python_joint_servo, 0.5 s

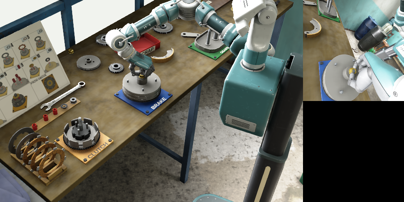R joints 105 20 -116 80 -58 107 23, 496 -98 953, 0 0 -100, -86 -51 0, 6, tips 18 31 107, 18 61 108, 6 45 64, -10 40 57, -21 40 52. Torso joints 663. Base. Camera -76 1145 2044, 29 -69 -67, -91 -42 3
arm.servo_j([1.832, 0.353, -2.026, 1.394, -1.013, 1.868, 0.397])
arm.gripper.move(0.006)
arm.move_thumb(0.018, 0.031, 0.107)
arm.move_index(0.018, 0.061, 0.108)
arm.move_middle(0.006, 0.045, 0.064)
arm.move_ring(-0.010, 0.040, 0.057)
arm.move_little(-0.021, 0.040, 0.052)
torso.move(0.663)
base.move(0.000, 0.000, 0.000)

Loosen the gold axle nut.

arm.servo_j([1.921, 0.382, -2.044, 1.792, -1.545, 1.794, -0.358])
arm.gripper.move(0.000)
arm.move_thumb(0.018, 0.041, 0.101)
arm.move_index(0.020, 0.048, 0.101)
arm.move_ring(-0.010, 0.043, 0.056)
arm.move_little(-0.021, 0.041, 0.052)
